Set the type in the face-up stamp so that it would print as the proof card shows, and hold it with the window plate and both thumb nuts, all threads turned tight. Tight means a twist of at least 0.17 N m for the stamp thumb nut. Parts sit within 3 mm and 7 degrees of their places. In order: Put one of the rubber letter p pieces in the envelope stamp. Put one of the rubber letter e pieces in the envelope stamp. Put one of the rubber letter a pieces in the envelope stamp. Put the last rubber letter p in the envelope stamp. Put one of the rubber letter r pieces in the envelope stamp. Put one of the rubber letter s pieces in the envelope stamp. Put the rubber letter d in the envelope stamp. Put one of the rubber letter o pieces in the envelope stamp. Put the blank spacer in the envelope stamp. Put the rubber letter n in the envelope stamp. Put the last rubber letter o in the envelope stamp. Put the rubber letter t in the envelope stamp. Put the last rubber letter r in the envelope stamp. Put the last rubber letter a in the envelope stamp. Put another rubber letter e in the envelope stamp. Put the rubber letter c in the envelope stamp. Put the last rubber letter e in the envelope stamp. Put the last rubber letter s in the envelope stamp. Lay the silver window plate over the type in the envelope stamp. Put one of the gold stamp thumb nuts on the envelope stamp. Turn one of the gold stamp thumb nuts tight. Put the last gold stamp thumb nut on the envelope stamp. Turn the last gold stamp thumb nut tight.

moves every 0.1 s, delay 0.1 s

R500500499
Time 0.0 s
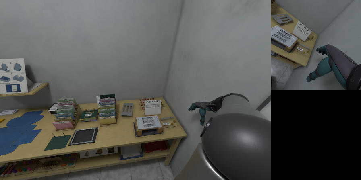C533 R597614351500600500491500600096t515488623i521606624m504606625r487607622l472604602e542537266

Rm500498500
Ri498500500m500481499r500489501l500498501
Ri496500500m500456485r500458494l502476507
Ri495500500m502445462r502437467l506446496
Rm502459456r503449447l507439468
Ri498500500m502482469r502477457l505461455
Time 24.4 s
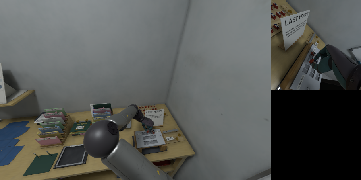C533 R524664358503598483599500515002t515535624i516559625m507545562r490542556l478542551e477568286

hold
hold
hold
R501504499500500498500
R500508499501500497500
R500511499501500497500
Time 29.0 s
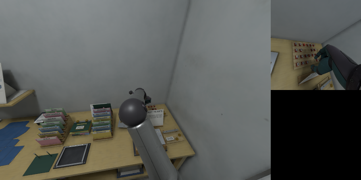C533 R522648415506600497543500590014t515526624i515567625m506543574r490540566l478539559e502562309

R502533552503474503500
R502537552503474503500
R502541552503474503500
R502544551503474503500
R502545551503474504500
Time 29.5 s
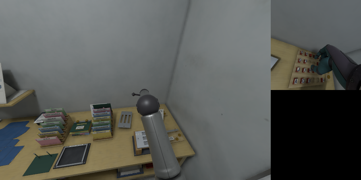C533 R521662436504600502509498600014t515526624i515567625m506543574r490540566l478539559e519572327

R502546547503476504500
R503547540503480503500
R503546529502485503500
R502543517
R501534507501495501500
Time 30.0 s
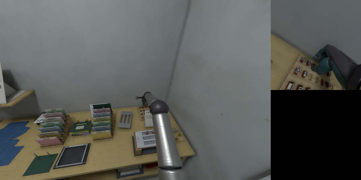C533 R521680450500600504484496599014t515526624i515567625m506543574r490540566l478539559e534593340

R500521502501498501500
hold
R500503499
hold
hold
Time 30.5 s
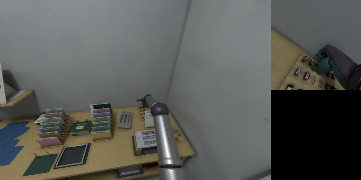C533 R521685451499600505482495598014t515526624i515567625m506543574r490540566l478539559e536597342

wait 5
R500498499
hold
hold
R501504499
R501508499500501500500
R501511499
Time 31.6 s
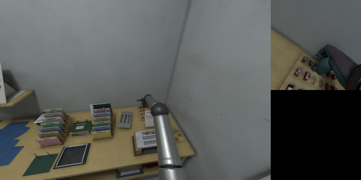C533 R521686451499600505482495598014t515526624i515567625m506543574r490540566l478539559e536597342

R501511499t500506500i500496500
R501508499
R501506499i500496500
hold
Rt501506498i501494498m500500499r500500499l501500499
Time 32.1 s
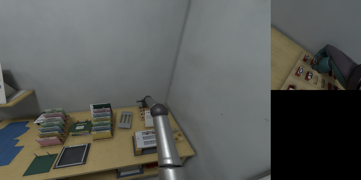C533 R521689451499600505483495598007t515532625i516563625m506543574r490540566l478539559e535599343

Rt501512496i501489496m500500497r500500497l501500497
Rt501514496i502487496
Rm500500497r500500497
Rt501512496m500500497r500500497l501500498
R500497499m500500497l501501498
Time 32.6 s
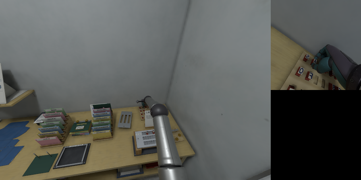C533 R521689451499600505483495598004t515534624i516561625m506543570r490540562l479539556e535599343

R500487499m500500497r500500497l500500498
R500473498m500500497r500500497l500500498
R501459493
R502449485m500500497r500501498l500501498
R503444472
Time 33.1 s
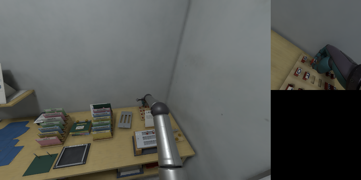C533 R521680450499600505483495598004t515534624i516562625m506543566r491540558l479540553e535592340

R504442461
R505443452m500501498r499501499l500501499
R505444448
R505446445
R506449442m500501499r500502499
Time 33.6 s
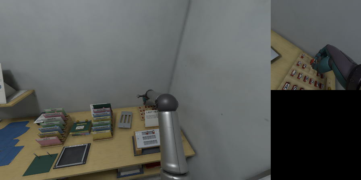C533 R523658434499600506483494598004t515534624i516562625m506544563r490541557l478541551e537567325

R507454438
R507460434
R507468430
R507477427499500500500
R509487425
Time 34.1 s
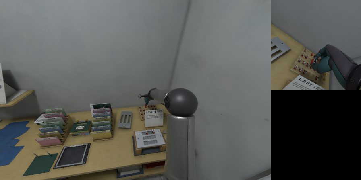C533 R526643409499600506483494598005t515534624i516562625m506545562r490543556l478541551e540549303

R509497424
R509507424
R509516425
R508525428
R508533432
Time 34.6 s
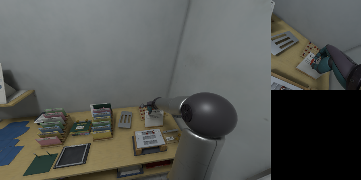C533 R530646381499600506483494598005t515534624i516562625m506545562r490543556l478541551e543540283

R508539436499501500500
R508543440
R506540454
R504535469500500500500
R502524484
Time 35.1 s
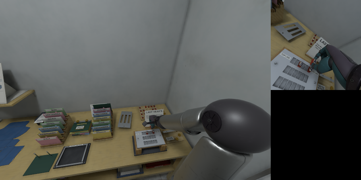C533 R532661361499600505484495599005t515534624i516562625m506545562r490543556l478541551e552540280

hold
hold
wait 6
R501500500
hold
hold
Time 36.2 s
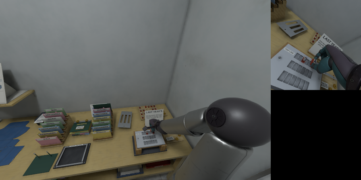C533 R532664359499600505484495599005t515534624i516562625m506545562r490543556l478541551e556542282

hold
R501504499501502500500
R502508499501503500500
R502511499
R502511499e509506513
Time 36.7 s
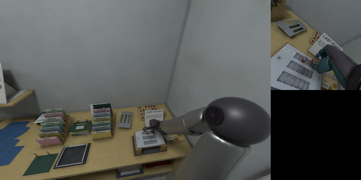C533 R533666359499600506486494599005t515534624i516562625m506545562r490543556l478541551e556542284

R501510499e509506512
R500509499e508505510
R500507499e506505509
R500507499e505504508
R500505499e504504507
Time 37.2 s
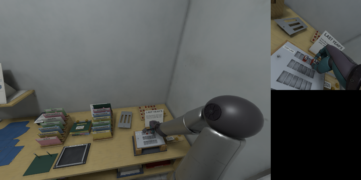C533 R533670359499600506487494599005t515534624i516561625m506545562r490543556l478541551e559544288

R501505499e504503506
Re503503504
hold
hold
hold
